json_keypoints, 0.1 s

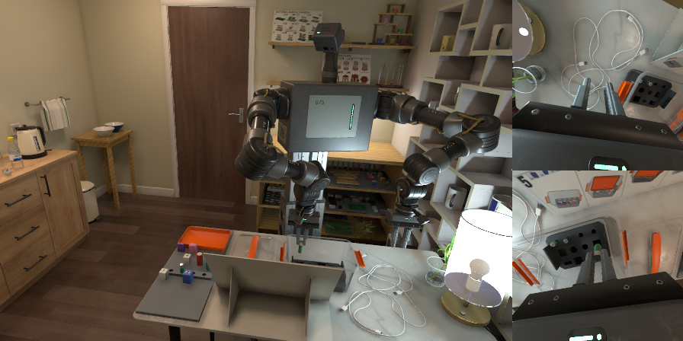R 332 -158 193, 1 -1 -100, -33 -95 1, 13. L 449 158 233, 8 -5 -100, -23 -97 3, 26. Base. Camera 1248 -516 838, -92 18 -36, 18 98 3
{"right": {"points": [331.2, -156.8, 312.9, 337.6, -142.5, 192.8, 326.9, -173.7, 193.0]}, "left": {"points": [438.9, 164.3, 352.3, 443.3, 135.9, 233.5, 453.8, 180.8, 232.2]}, "base": [0.0, 0.0, 0.000]}

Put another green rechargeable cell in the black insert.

{"right": {"points": [333.6, -115.6, 276.1, 347.1, -109.6, 156.6, 341.0, -128.8, 156.7]}, "left": {"points": [438.6, 163.9, 352.3, 443.1, 135.6, 233.5, 453.6, 180.5, 232.1]}}
